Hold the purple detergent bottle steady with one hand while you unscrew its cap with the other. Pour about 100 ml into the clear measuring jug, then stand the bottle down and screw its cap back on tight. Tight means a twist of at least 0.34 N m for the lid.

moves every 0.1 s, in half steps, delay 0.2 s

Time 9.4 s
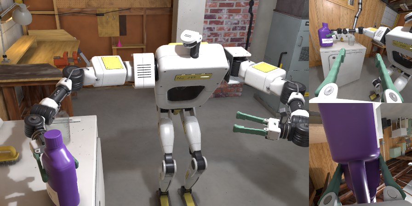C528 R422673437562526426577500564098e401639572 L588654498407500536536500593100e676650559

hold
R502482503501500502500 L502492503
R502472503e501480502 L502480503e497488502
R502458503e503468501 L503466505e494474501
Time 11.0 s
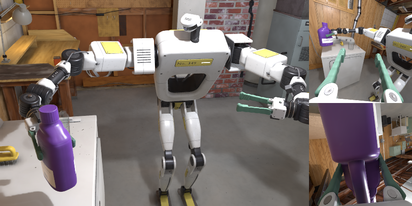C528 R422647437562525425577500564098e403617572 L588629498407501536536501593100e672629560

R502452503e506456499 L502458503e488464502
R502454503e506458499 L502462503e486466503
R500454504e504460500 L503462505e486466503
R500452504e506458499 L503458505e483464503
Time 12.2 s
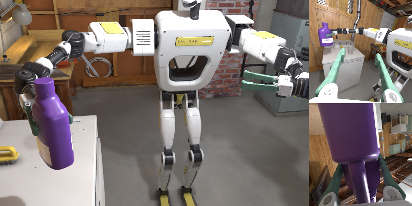C528 R422624437562525425577500564098e407594571 L588606498407501536536501593100e659607562

R502488503 L504496502
hold
hold
R509486508 L501494506
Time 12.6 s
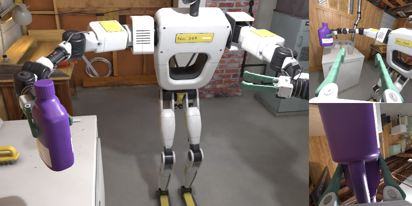C528 R422625436562526426577500564098e408595570 L588606497407500536536500593100e655607562

R519490512 L503490505
R534494520 L504488507
R548492528500496500500 L505486509
R567492538e479474528 L505486509
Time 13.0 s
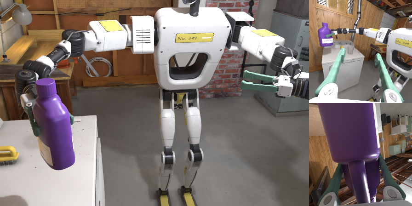C528 R424625438561526426577500564098e406594572 L588606498407500536536500593100e656606562

R580496544503494501500e479472532 L504490507
R593500550503494501500e479480535
R597498553501494502500
R602498554501492502500
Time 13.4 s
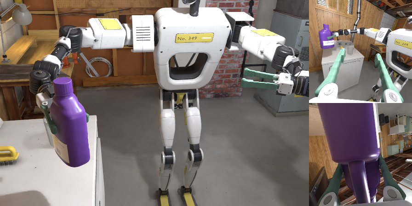C528 R437627444563526427576500565098e402590579 L588604498407500536536500593100e657606563

R602500554503492501500 L502498503
R604498553502492499500
R605500555501492502500
R602500554501492502500
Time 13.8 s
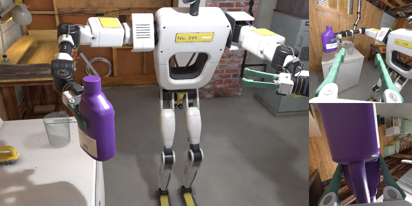C528 R458629454565526429574500568098e398589586 L588604498407500536536500593100e657605563

R600498554
R601500555503492501500
R602500554501492502500e508502486
R601500553501492502500e511502480
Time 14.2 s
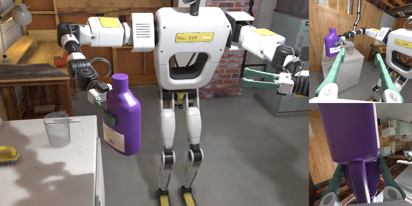C528 R480631465568526432571500571098e397589587 L589604498407500536536500593100e657605563

R602502554e514496476
R602502554502494499500e521490468
R602502554502492499500e529478458
R600502554501492502500e533474456
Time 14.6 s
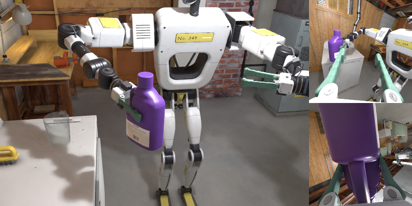C528 R502633475571526434568500573098e400589583 L589604498407500536536500593100e657606563

R600500554501492502500e536478454
R601500555
R601506555503494501500e551478444
R601504555503492501500e563474437 Le509502500
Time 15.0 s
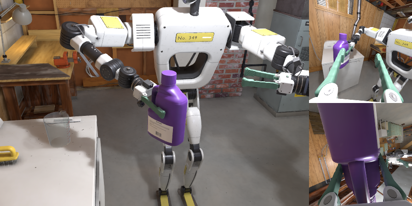C528 R524635486574526438565500576098e406585573 L589603498407500536536500593100e657605563

R600498551501492502500e567478439
R593502550502494503500e565490445
R583496545500494500500e566494451
R566500539
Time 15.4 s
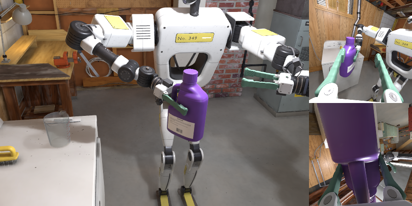C528 R545638497576526441561500579098e419582560 L589604498407500537537499593100e658606563

R552500530503496501500
R535498521
R522496515
R508494509
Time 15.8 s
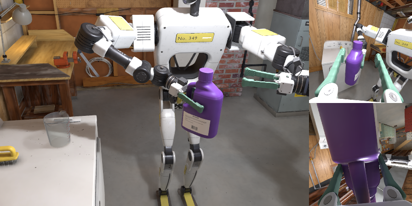C528 R561639505578526443559500581098e431582550 L589604499407500536536500593100e658605563

R501492506501498502500
hold
hold
hold
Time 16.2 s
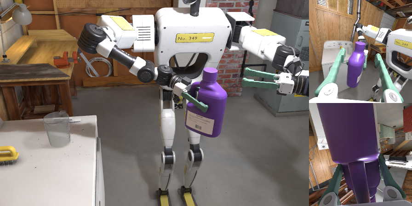C528 R564639506578526444558499581098e434582549 L589604498407500536536500593100e658605563

hold
L500498504
R499492505 L499496507
hold
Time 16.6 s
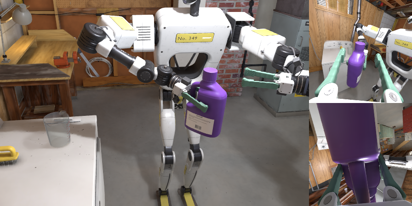C528 R564639506578526444558500581098e434582549 L589604498407500536536500593100e658605563

hold
hold
L493500504
L483500507
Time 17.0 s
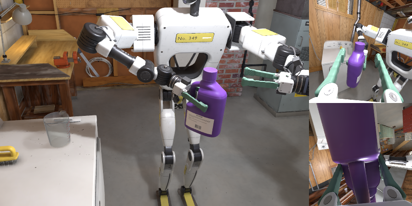C528 R564639506578526444558500581098e434582549 L589603499407500536536500593100e659605563

L470502512
L457502518498502501500
L446504522
L438504524500502500500
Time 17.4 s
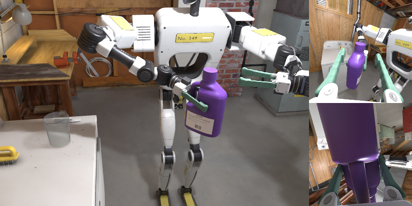C528 R564639506578526444558500581098e434582549 L585604500407500536536500593100e659605563

L436504525
L436506525
L442506524500502500500
L450504522
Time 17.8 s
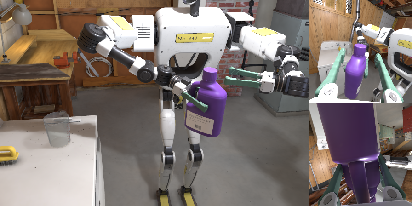C528 R564639506579526444558500581098e434582549 L573605504407500538538500593100e659605563

L463502516
L475500512
hold
L496498505
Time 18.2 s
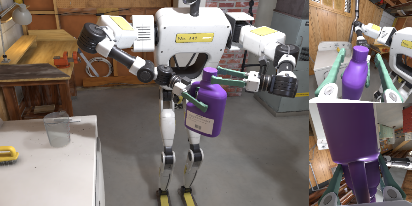C528 R564639506578526444558500581098e434582549 L562606508408500539539500592100e658603563

hold
hold
hold
L496498505499500498486
L488498507499500498472
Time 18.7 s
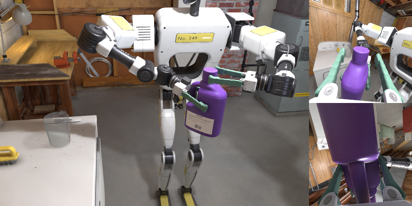C528 R564639506578526444558500581098e434582549 L560606509408500539539500592100e658603562

L481496511
L477496513
L479496512
L484498509500500500460
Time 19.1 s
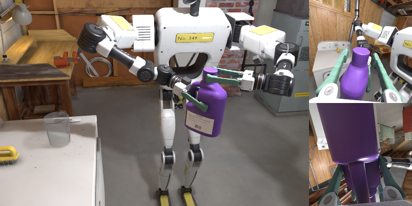C528 R564639506578526444558500581098e434582549 L557606510408500539539500592074e657602562

L491498505500500500460
L498498504500500500460
L501498502500500500460
L501498502500500500490
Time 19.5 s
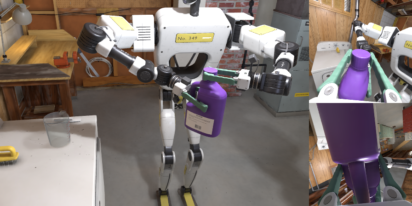C528 R564639506579526444558499581098e434582549 L555606511408500539539500592054e657601562

L501498502500500500490
L499498503498498501490
L498498501498488501500
L497498499500474500500
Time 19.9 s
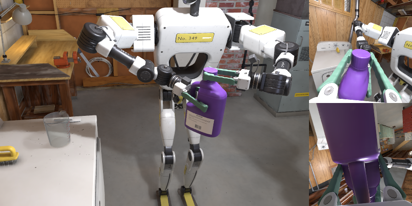C528 R564639506578527444558499581098e434582549 L555606511408500539539500592053e657601562

L498496497500460500500
L500496496500450500500
L501496495501446502500
L501498495501444502500e577458550
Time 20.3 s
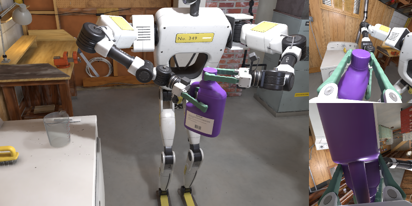C528 R564639506580526446556500583098e433582549 L554606511402500520520500598053e666593566

L501498493500444500500e572492549
L501498493500446500500
L501498495498448501500
L501500495498450501500
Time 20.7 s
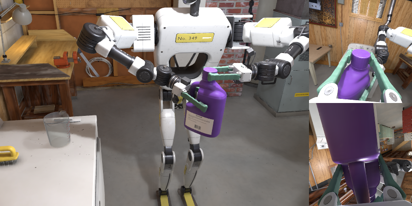C528 R564638506579526444558501582098e433582549 L554606509402500480480500598053e683584576

L501498495498450501500
L503498494498450501500
L503498494497452502500
L503498494496452500500
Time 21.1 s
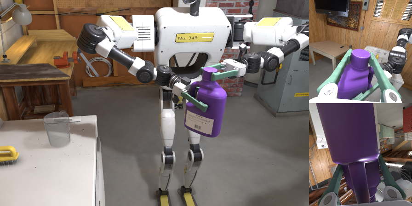C528 R564638506579525444558501582098e433582549 L555606508417501444444499583053e687583580

L505498493496452500500e450518461
L505496493496450500500e434522453
L505496493496452500500e419524447
L504496495496458500500e406502448
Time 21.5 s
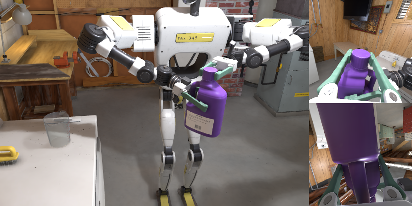C528 R564638506579526444558501581098e433582549 L556606507441501419419499559053e681584575

R500494504 L504498495496468500519
L503498494496482500500
L501494493496492500500
hold
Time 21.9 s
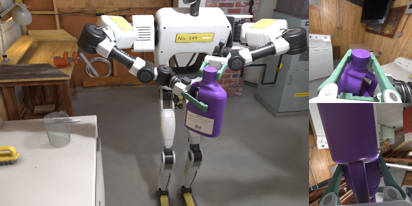C528 R564639507579526444558501581098e434583549 L557606507465501406406500535053e664585566

L499494498
hold
L497496502500504500500e520518503
L495496503500516500500e570566518
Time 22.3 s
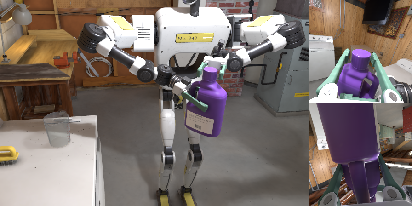C528 R564639506578526444558500581098e434582549 L557606506467500406406500533072e658578564

L498498504500530500500
L500500504500542500500
L499498507500550500500
L496502509500552500500
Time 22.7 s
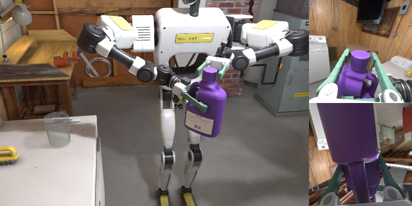C528 R564639506578527444558500581098e434582549 L556605506454500411411500546072e670588567

L493502508500552500500e553486541
L493500508500552500500
L498498508500552500500
L500502509502552499500
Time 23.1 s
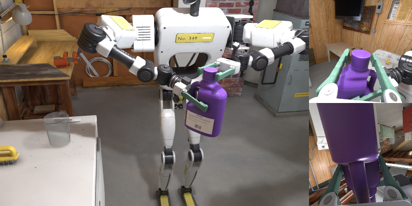C528 R564639507578526444558500581098e434582549 L555605507426499433433500574072e685588577

L499498510500552500500
L498498508500552500500
L496500509500554500500
L497498511499554498500e458508466
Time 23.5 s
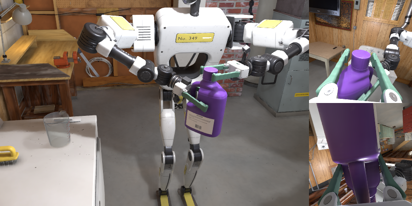C528 R564639506578526444558500581098e434582549 L555605508406499465465500594072e688588580

L500498512499554498500e445514460
L500498512500552500500e433528455
L500498512500552500500
L500502512500550500500
